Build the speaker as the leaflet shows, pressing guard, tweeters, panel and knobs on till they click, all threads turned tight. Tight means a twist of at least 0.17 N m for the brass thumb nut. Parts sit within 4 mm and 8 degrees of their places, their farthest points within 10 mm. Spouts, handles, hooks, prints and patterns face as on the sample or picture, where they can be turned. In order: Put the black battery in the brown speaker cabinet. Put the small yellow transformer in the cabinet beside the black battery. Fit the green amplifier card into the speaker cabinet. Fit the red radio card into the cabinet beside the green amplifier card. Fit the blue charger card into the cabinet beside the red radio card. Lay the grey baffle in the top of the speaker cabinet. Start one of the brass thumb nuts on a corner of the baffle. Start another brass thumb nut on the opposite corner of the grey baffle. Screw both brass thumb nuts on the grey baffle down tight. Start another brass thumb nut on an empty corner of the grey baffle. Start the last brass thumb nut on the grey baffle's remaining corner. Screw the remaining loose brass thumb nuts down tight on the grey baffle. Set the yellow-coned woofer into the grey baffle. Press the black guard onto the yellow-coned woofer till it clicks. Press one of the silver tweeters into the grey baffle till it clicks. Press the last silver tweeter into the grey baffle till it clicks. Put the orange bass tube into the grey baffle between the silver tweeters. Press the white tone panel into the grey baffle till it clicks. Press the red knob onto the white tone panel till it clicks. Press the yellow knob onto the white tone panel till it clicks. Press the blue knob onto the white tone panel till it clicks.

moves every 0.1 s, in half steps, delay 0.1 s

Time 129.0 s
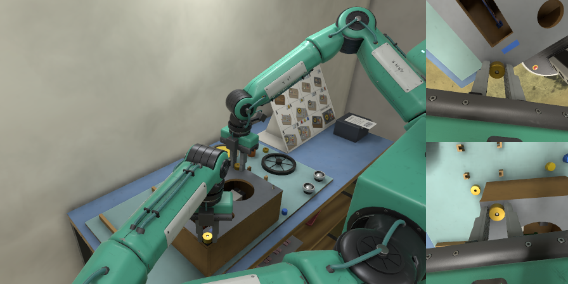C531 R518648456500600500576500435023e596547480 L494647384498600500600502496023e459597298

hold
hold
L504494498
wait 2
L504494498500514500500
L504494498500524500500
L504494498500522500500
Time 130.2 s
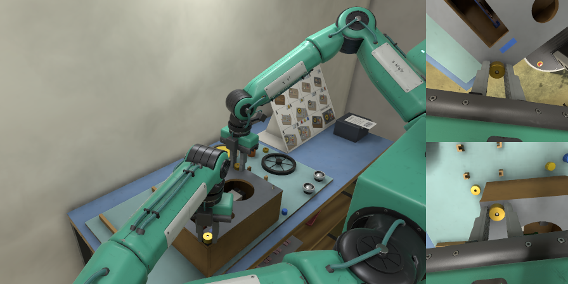C531 R518648456500600500576500435033e596547479 L494647384499600500599501486023e459598298

hold
hold
R504500498500494500500
R504500498500470500500
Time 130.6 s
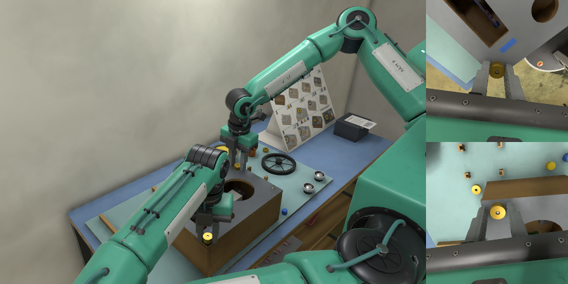C531 R518647456500600500577500436031e596547480 L494647384499600500599501486023e459598298

R504500500500444500500
R504500500500418500500
R504498500500402502500
R504498500500396502500
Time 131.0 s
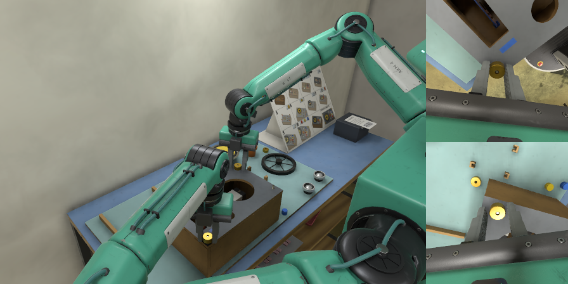C531 R518648456500600500599500486031e598553485 L494647384499600500599501486023e459598298

R504498500500394500500
R504498500502396500500e500532520
R504498500500396500500
R504498498500392500500
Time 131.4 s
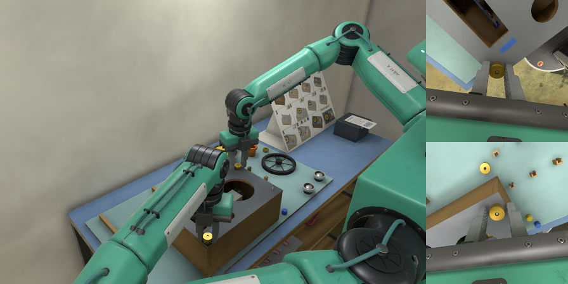C531 R518648456500600500580500560031e599560490 L494647384499600500599501486023e459598298

R502498500500394500500
R504498498500394500500e500530514
R504498500500394500500
R504498500500394500500
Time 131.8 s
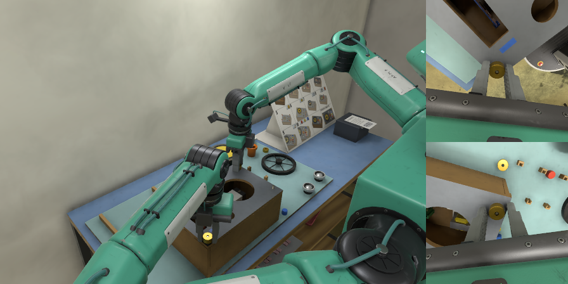C531 R518648456501600500515500599031e599566493 L494647384499600500599501486023e459598298

R502498500500394500500e498528512
R504500500500394500500
R504498498500396500500
R504498498498410500500e500522508
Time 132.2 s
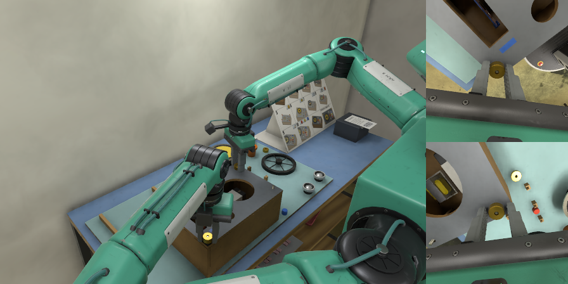C531 R518648456500600500441500581031e600572496 L494647384499600500599501486023e459598298

R502498500498432500500
R502498500500486500500
R504498500500540500469
R504498498500580502500
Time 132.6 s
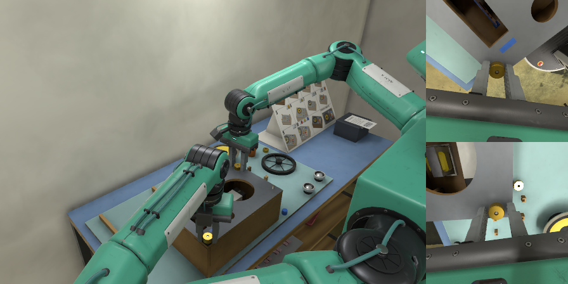C531 R518648456501600500431501572027e600572496 L494647384499600500599501486023e459598298

R504498498500598502500e496478490
R502498500502604500500
R502498500502606502500
R502498500502606502500
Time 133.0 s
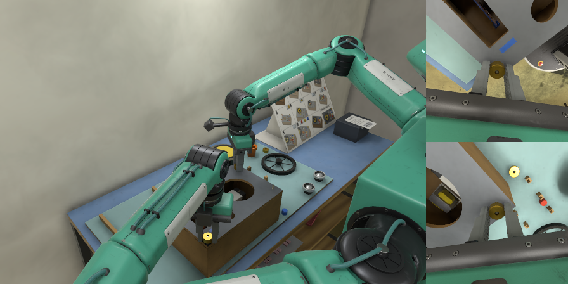C531 R518648456500600499498501600023e600568494 L494647384499600500599501485023e459598298

R502498500502606500500e494472484
R502498500502608500500
R502498500502604500500
R502498502502594500500
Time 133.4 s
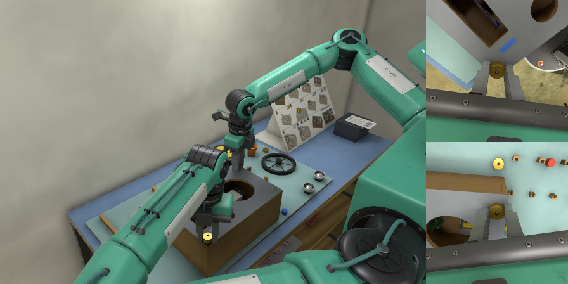C531 R518648456500600500566500575023e599562491 L494647384499600500599501485023e459598298

R502496500500578500500e494476482
R504496500500550500500
R504496500500524500500
hold
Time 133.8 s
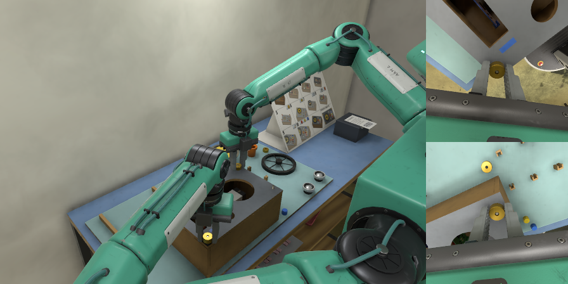C531 R518648456500600500587500549023e599558489 L494647384499600500599501485023e459598298

hold
R504496500500508500510 L504494498498502502510
R504496500500508500508 L504494498498502502508
hold
R502500500
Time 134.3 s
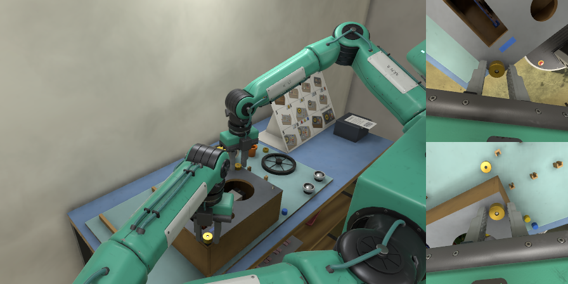C531 R518647456500600500589500547031e599558489 L494646384498600500599502485031e459598299

R500492500 L502490502
R502476500 L502472502
R510460510 L504460508500498500500
R522450526 L506460520498494500500
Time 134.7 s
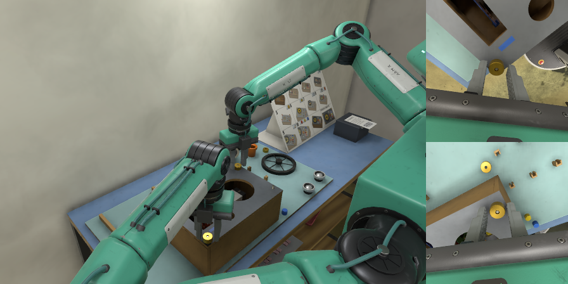C531 R518645457500600500589500545031e600556489 L494643384498600500599502484031e459596300

R536450548 L510466548494488500500
R548458568 L515474578490480500500e483470608
R555466582 L517482600488474502511e487468630
R559472586 L519486606488472502500e497474636
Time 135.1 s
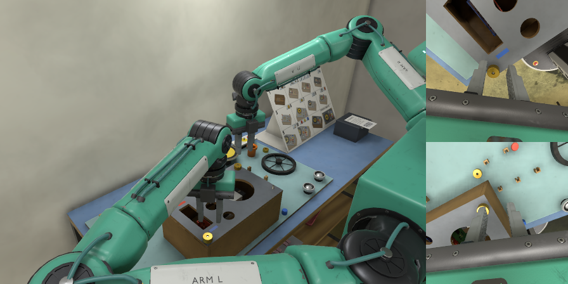C531 R525635468500600500589500545031e614554494 L496637396499600495600501496031e456590320

R559476584 L519490604488472500500e505482630
R559478584 L519494604488472498500e515486630
R559482586 L519498606488472498500e521490624
R559486586 L519500606488472498500
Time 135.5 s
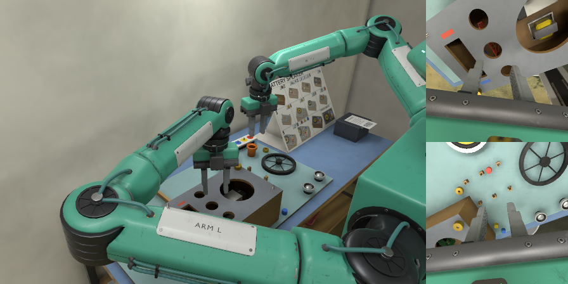C531 R538631486500600500589500545031e630556499 L500635419501599485599501516042e459587347

R559486586 L519502606488472498500
R557488584 L519506604488472496500
R550490570e544512508 L519510604490472496500e545508606
R534494548 L519514604490472496500e551506600
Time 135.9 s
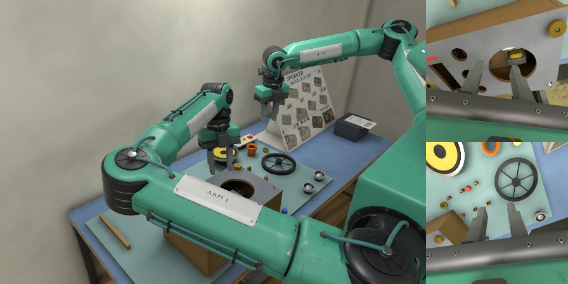C531 R550628505500600499589500545031e643559502 L504636442508597476593501537042e467587371

R520494526 L517520598490472496500
L515530590492476494500
L512546568496482496500
L504560534498490498500
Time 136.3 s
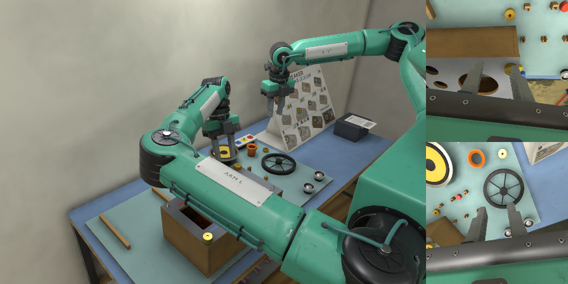C531 R554628510500600500589500545031e646560503 L509641463517594471585501553042e478592389

L500578508e508542516
L500594498e502544506
L500590496
L500568498
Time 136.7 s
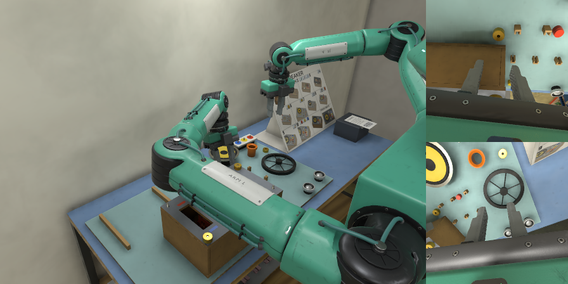C531 R553628510500600500589500545031e646559503 L509659466518594471583501556042e479601391

L500538498
L500514496
hold
hold
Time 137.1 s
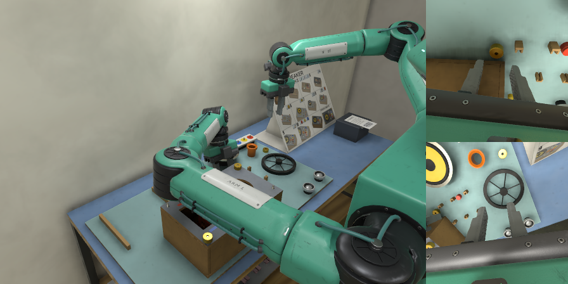C531 R553628510500600500589500545031e646559503 L509667466518594471583501556042e479604391

hold
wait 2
R498498496 L496498496
R496498494
hold
